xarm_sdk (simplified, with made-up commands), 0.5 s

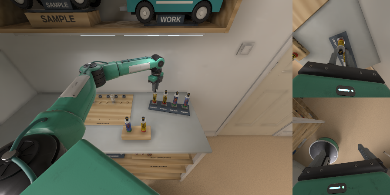R 413 -428 145, 0 0 -100, 0 -100 0, 110. L 720 317 165, 0 0 -100, 98 -21 0, 25. Base. Head 31 41. Camera 127 42 655, 64 38 -66, 51 -86 0
right.set_servo_cartesian([413.2, -428.5, 144.9, -179.9, 0.1, 0.1])
right.set_gripper_position(850)
left.set_servo_cartesian([719.9, 317.4, 165.3, -179.9, 0.0, 77.8])
left.set_gripper_position(191)
base.move(0.0, 0.0, 0.0)
head.move(30.7, 41.4)

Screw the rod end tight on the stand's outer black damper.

right.set_servo_cartesian([413.5, -428.4, 144.9, -179.9, 0.1, 0.1])
left.set_servo_cartesian([719.4, 317.1, 164.5, -179.8, 0.0, 147.6])
base.move(0.0, -0.1, 0.0)
head.move(30.5, 41.4)
